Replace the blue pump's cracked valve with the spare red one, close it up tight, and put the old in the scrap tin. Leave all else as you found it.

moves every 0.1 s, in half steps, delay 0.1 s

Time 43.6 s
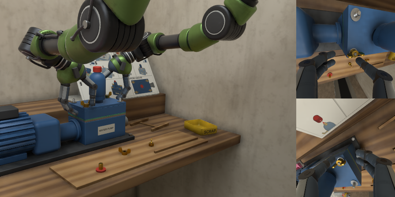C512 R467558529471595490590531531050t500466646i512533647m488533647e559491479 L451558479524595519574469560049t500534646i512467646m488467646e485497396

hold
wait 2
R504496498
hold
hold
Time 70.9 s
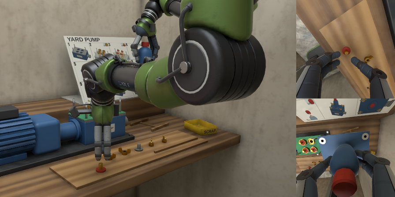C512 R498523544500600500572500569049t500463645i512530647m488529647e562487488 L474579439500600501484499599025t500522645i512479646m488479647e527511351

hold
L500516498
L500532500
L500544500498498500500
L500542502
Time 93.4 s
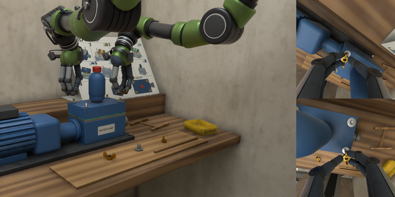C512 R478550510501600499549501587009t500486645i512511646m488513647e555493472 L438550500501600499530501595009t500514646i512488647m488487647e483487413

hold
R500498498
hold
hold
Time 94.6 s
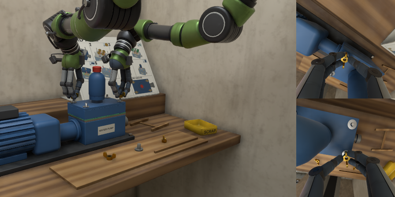C512 R477552510500600500550500586009t500486645i512511646m488513647e555492472 L439552501501600500531500595009t500514646i512488647m488487647e483486414

R502508498500516500500 L502506498500516500500
R502506498500518500500 L501506496500518500500
R502506500500520502500 L502504498502522500500
R502504500500526502500 L504502498502526500500
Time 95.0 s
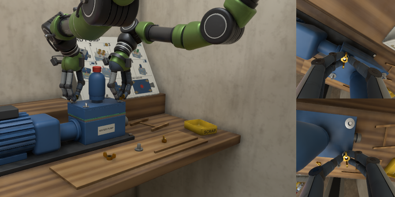C512 R477554510500600500558500581009t500486645i512511646m488513647e556493471 L439554501501600499539500592009t500514646i512488647m488487647e482484415

R502500500500528500500 L504500498500528500500
R502500500500522500500 L502500498500522500500
Ri500499500
hold
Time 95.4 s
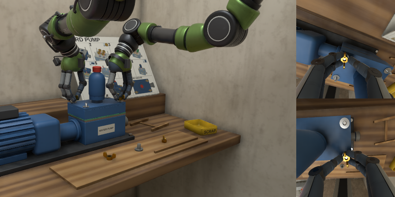C512 R477555510500600500570500572009t500486645i512510646m488513646e558495470 L439554501501600500553500585009t500513646i512488647m488487647e479481417

hold
R504500501493498507500t500502500m500497499 L501500492508492497500t500497499
R509500507486496514500t500501500m500499500 L498502486517486492500t500499500i500501500m500501500
R514504512478494521500t500499500i500501500m500501500 L498504480527480487500t500501500i500499500m500499500
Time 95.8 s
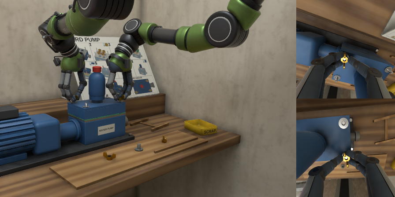C512 R477555510499600499570502571009t500485645i512510646m488513646e559496470 L439555501501600501554499584009t500514646i512488647m488487647e479481417

R514508514475492523500t500499499i500503500m500503500 L499508476532476484500t500501499i500497500m500497500
R512508517473492526500t500499499i500504500m500505500 L501510474534474484500t500502499i500495500m500495500
R508508517475492523500t500499499i500505500m500505500 L505512475531476486500t500501499i500494500m500494500
R503506522482496516500t500492498i500514500m500512500 L511508472521484489500t500507498i500488500m500488500
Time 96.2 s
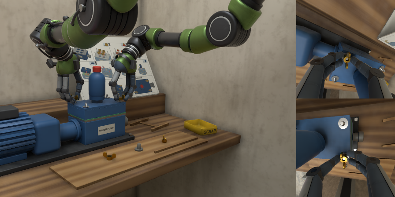C512 R478556512486598484566521572017t500479646i512512646m488515646e561495474 L438555498508598519541479589018t500521647i512486646m488485647e482490406

R497504527t500486498i500520501m500517500 L518506470t500513498i500482500m500480500
R498500536t500486498i500522501 L515504462t500513498i500485500m500476501
R503496542i500512500 L508506455m500475501
R521496542t500499500i500505500 L490504449t500502500m500486501
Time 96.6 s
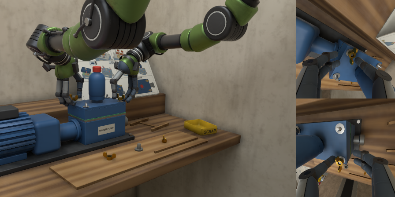C512 R478557516480595476563531571047t500465645i512528646m488529647e559490480 L440556494511595528534470589044t500533645i512471647m488474645e486497399

R543498535t500504501 L470498451t500498500m500500501
R560498513t500507501 L450498472t500495501m500506501
R565498484t500507500 L439496499t500494500
R544500448t500506500 L450496538t500494500
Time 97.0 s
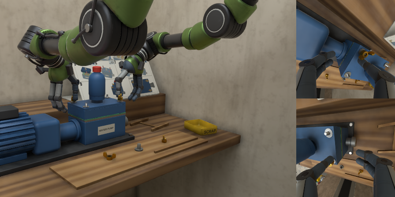C512 R484557522479595476563531571054t500462646i512533646m488533646e561490483 L436557486511595528534469589055t500538645i512467646m488463647e486498394

R511500428t500505500 L476496563t500496500
R468500435 L520498564
R437500463t500499500 L554498546
R433500510t500497500 L571500501t500503501
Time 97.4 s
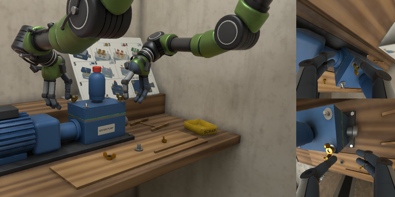C512 R487557513480595476563531571045t500471645i512533646m488533646e567497474 L431557495512595528534469589046t500530645i512467646m488466647e478490403

R450498549t500495500 L564500462t500504501
R492496569t500496500 L528502432t500505500
R534496566t500498500 L489500427
R566498530 L450498454
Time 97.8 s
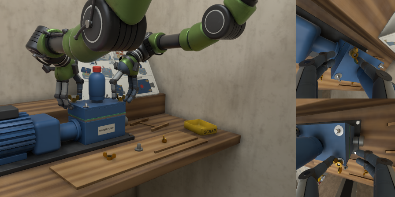C512 R478557518480595476562531572051t500466645i512533646m488533646e558489482 L440557492511595529534469589051t500535646i512467646m488466647e487498397

R573498489 L432498490
R550498447 L444496535t500496500
R511500426t500502500 L472496564t500497500
R466500436t500501500 L518498566
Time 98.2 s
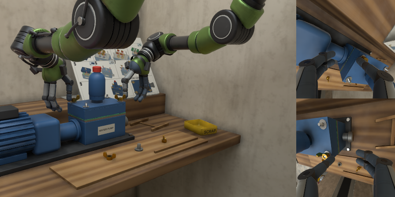C512 R489557519479595477563531571051t500465645i512533646m488533646e566495479 L431557489511595528534469589050t500534645i512467646m488466647e481495398

R437500463 L554498546
R433498510 L571500501
R452498548t500497500 L564498462t500503500
R494496567t500497500 L528500432t500503500
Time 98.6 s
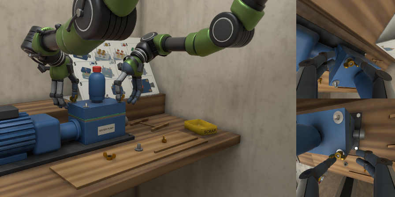C512 R481557512480595476563531571048t500468645i512533646m488533646e562494476 L437557497511595528534470589048t500532645i512467646m488467647e482493402

R534496562t500498500 L487500427t500502500
R566498528 L448500454
R573498489t500502500 L430498490t500497500
R550500447t500503500 L442496537
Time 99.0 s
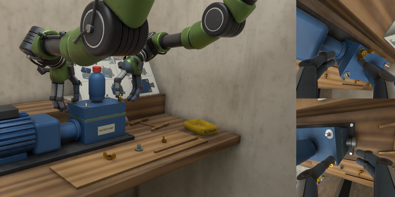C512 R483557522479595476563531571054t500463646i512533646m488533646e560489484 L437557487511595528534469589054t500538646i512467646m488466647e486499394

R513500426t500504500 L472496566t500497500
R468500435 L518496566t500499500
R437500463 L556498545
R433500510 L571498501t500502500
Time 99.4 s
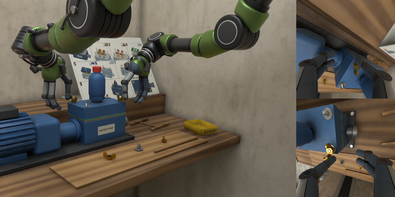C512 R487557513480595476563531571048t500469645i512533646m488533646e567497474 L431557495512595528534469589047t500532645i512467646m488467647e478490403

R449498547t500497501 L564500462t500503500
R494496567t500497501 L528500432t500503500
R534496564t500498500 L487500427
R566498530 L448498454
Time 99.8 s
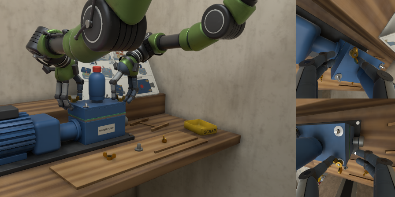C512 R478557518480595476562531572051t500465646i512533646m488533646e558488482 L441557492511595528534469589052t500536646i512467646m488467647e487498397

R573498489t500502499 L430498490
R552500447t500503499 L444496537t500497500
R515500426t500504499 L472496564t500497500
R478500438t500502500 L510498561
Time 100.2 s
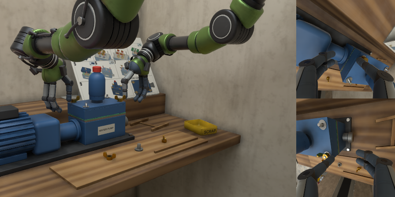C512 R489557519479595477563531571051t500465645i512533646m488533646e566494479 L431558488512595528534469589050t500534645i512467646m488467647e481495398

R457500463 L533498540
R464498486t500498501 L534498518
Rt500496501 Lt500503500
hold
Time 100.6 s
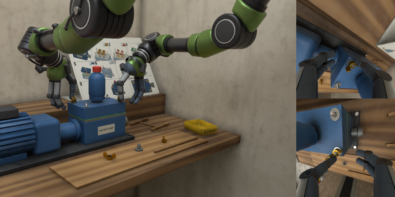C512 R484558511480595476563531571047t500469645i512533646m488533646e565496475 L434557497511595528534469589047t500531645i512467646m488467647e480491403

Rt500496500 Lt500504500
Rt500496500
Lt500503501
R498498500t500497500 L506500497t500503501
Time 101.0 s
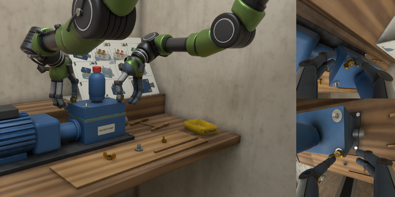C512 R483558511480595476563531571049t500467645i512533646m488533646e564496475 L435557497511595528534469589049t500533645i512467646m488467647e481491403

R488498503 L516500496
R479498507 L525500493
R475498513 L531498488
R478498521500500500500 L530498480t500501500
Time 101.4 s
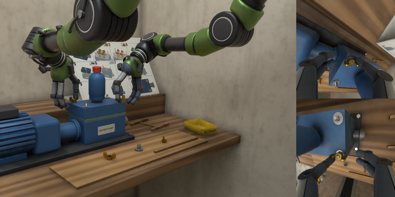C512 R481558512480595476562531572051t500465645i512533646m488533646e563495476 L436557497511595529534469589051t500535646i512467646m488467647e482493402

R485498528 L525498473
R496498531 L516498468t500499499
R508498529t500502500 L502498466
R519498526 L490498467t500497499
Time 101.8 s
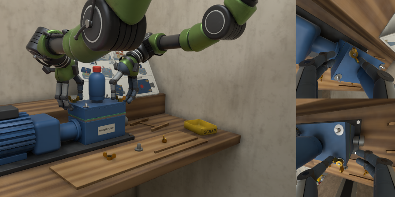C512 R478558516480595476562531572054t500463645i512533646m488533646e559490481 L440557493511595529534469589053t500537646i512467646m488467647e487497398

R527496519t500504500 L481498474t500496500
R528498513t500505500 L477498479t500494500
R523498505t500507500 L480498486t500492499
Rt500509499 Lt500490499
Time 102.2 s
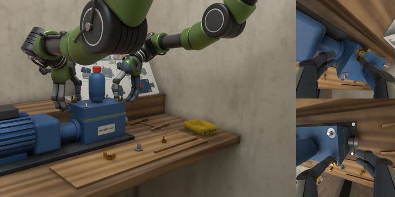C512 R481558520479595476562531571056t500460646i512533646m488533646e560489483 L439558489512595528534469589057t500541646i512467646m488467647e486498396

Rt500510499 Lt500489499
Rt500512498 Lt500487499
Rt500513498 Lt500486498
Rt500514498 Lt500485498
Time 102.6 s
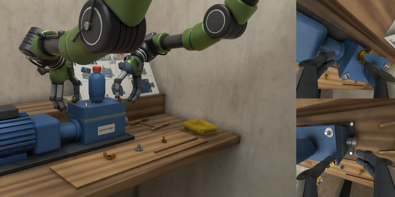C512 R482558521479595477563531571056t500460646i512533646m488533646e560489483 L438558488512595528535469588056t500540646i512467646m488467647e486498396

Rt500514498 Lt500485498
Rt500515498 Lt500484498
Rt500515497 Lt500484497
Rt500515497 Lt500483497
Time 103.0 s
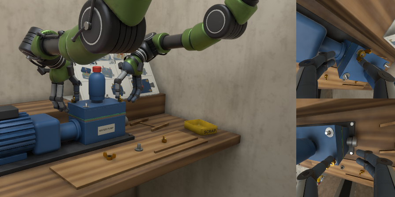C512 R482557521479595477563531571054t500462646i512533646m488533646e560489483 L438558489512595528535469588054t500539646i512467646m488467647e486498396

Rt500516497 Lt500483497
Lt500483497
R506498497t500505499i500494500m500494500 L496496497t500495499i500507500m500507500
R491498493t500503499i500499500m500499500 L510496503t500497500i500501500m500502500
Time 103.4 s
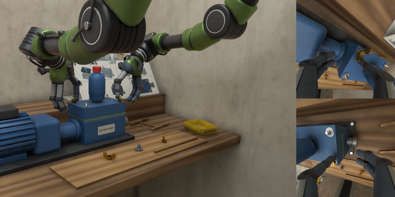C512 R482557521479595476563531571053t500463646i512533646m488533646e560489483 L438558489512595528535469588053t500537646i512467646m488467647e486498396

R480492488t500510498i500494499m500494499 L520492512t500490498i500506499m500506499
R480482482t500519495i500489497m500489497 L520482518t500481496i500511498m500511497
R488468481t500527492i500480495m500480495 L514468516t500472491i500520494m500521494
R500452486t500523492i500481495m500481495 L506448503t500476492i500520494m500520494
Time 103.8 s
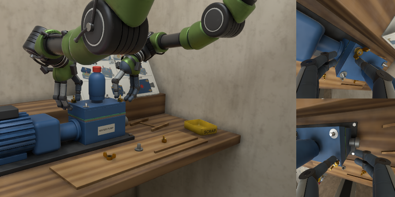C512 R479556519480595476563531571038t500472644i512527645m488527646e558488483 L440557490511595528534470589038t500528644i512473646m488473646e487498396

R520446485502506498500t500492504i500501503m500501503 L509440479t500507503i500499502m500499502
R557460473503518494500t500488507m500508504 L521452439t500512507
R591480456505528489500i500509504 L541472408498498500500
R614494446506536487500 L566490397494494503500m500495502
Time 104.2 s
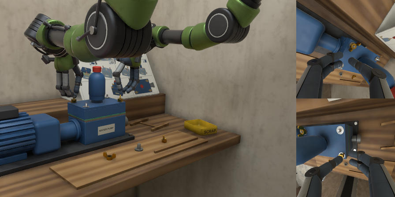C512 R481549517480596478566530569021t500480644i512518646m488518645e563494477 L442548488511595529534469589019t500519643i512483645m488483645e490501393

R620502443506538487500 L589498406488490503500
R616510445506538485500 L605506421484488504500
R609520450506540485500 L608516432482486502500
R594536458506540485500 L606534441480484502500
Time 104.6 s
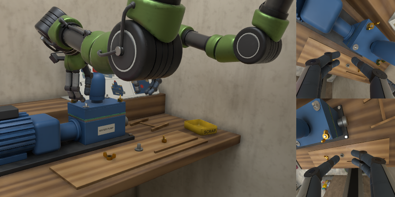C512 R501549508483598486581522554028t500477646i512522647m488522646e581507460 L455547471508597524530475592027t500523646i512479646m488478647e504509378

R574556465506540485500 L594556448480482504500
R553578473508540485500 L573582459478482505500
R534596482508540483500 L551604470478482505500
R519610490508538485500 L526620485480484504500
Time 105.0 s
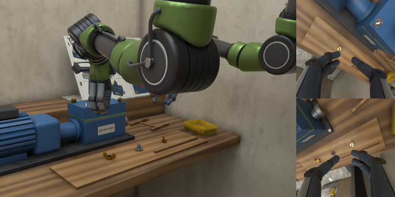C512 R515557501490599493594512533028t500477646i512522647m488522646e593511446 L472556461503599513521487597027t500523646i512479646m488478647e516512367

R507612495506534487500 L511620493484486504500
R502598498507530489500 L504602500488490503500
R502572498505522491500 L502574500490492503500
R501538496 L502540498
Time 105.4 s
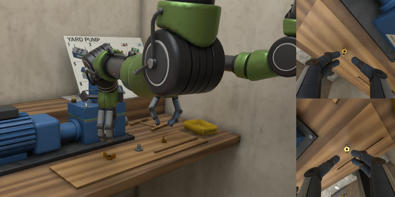C512 R518576501498600498599502512028t500477646i512522647m488522646e596512442 L475576459501600502512498599027t500523646i512479646m488478647e517512367

R501514496
hold
hold
hold
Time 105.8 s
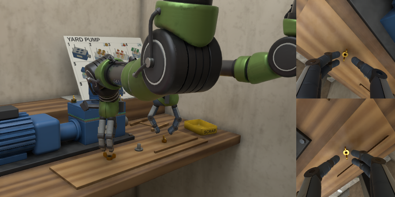C512 R518582500500600499600500507028t500477646i512522647m488522646e596512442 L475581459500600499510501600027t500523646i512479646m488478647e516511368

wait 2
L500500500
L498500500
hold
L500498500
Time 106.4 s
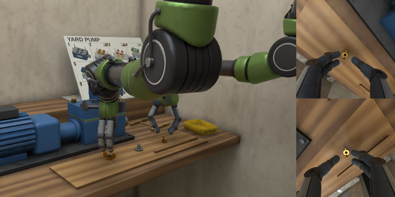C512 R518582500500600499600500507028t500477646i512522647m488522646e596512442 L475582459500600500510500599027t500523646i512479646m488478647e516511368

hold
hold
R502516500 L502516498500502500500
R502532500 L504532498502504500500
R504544501502502500500 L506544497502506498500
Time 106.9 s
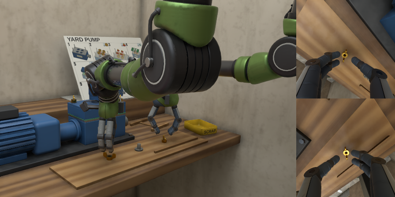C512 R518583500500600499600500507028t500477646i512522647m488522646e596512442 L475583459499600500511500599027t500523646i512479646m488478647e516511368

R502542502 L506542497
R502528500 L504530498500504500500
L502514498
R502502498
